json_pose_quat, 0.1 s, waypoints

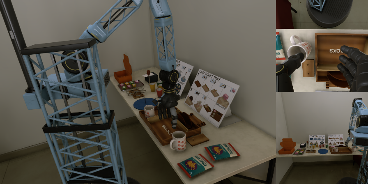R 113 -446 146, -5 6 -100, 93 37 -2, 102, tips 0 -64 176, 30 61 178, 0 62 178, -30 61 178. Base. Camera -962 -427 822, 91 12 -40, 8 -99 -12
{"arm": {"position": [0.113, -0.446, 0.146], "rotation": [0.035, -0.563, -0.826, -0.011], "gripper": 0.102, "thumb": [0.000, -0.064, 0.176], "index": [0.030, 0.061, 0.178], "middle": [0.000, 0.062, 0.178], "ring": [-0.030, 0.061, 0.178]}, "base": [0.000, 0.000, 0.000]}

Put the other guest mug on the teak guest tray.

{"arm": {"position": [0.064, -0.472, 0.143], "rotation": [0.017, -0.671, -0.742, -0.007], "thumb": [0.000, -0.065, 0.176], "index": [0.030, 0.062, 0.178]}}
